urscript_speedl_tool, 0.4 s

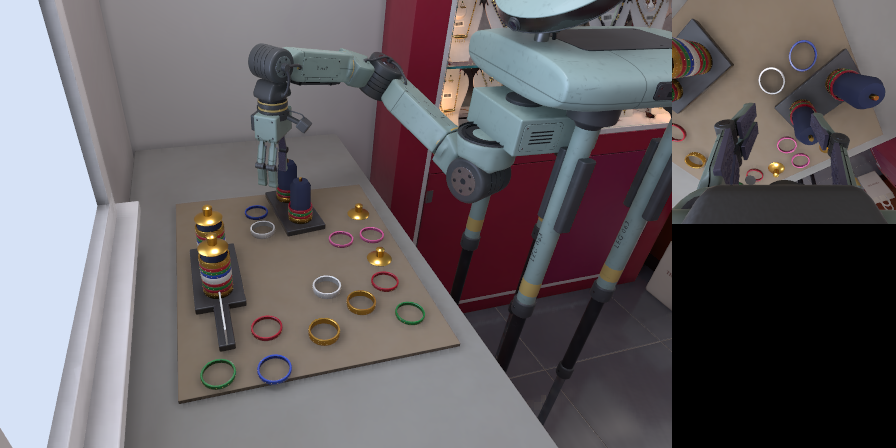R -118 524 970, 1 100 0, 32 0 95, 69. Base. Camera 691, 2 56 83, 100 -4 0

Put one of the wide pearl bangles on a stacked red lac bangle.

speedl(in_tool([0.054, -0.053, 0.197, 0.00, 0.00, 0.00]), a=5)
rq_move(108)
set_base([0.000, 0.000, 0.000])
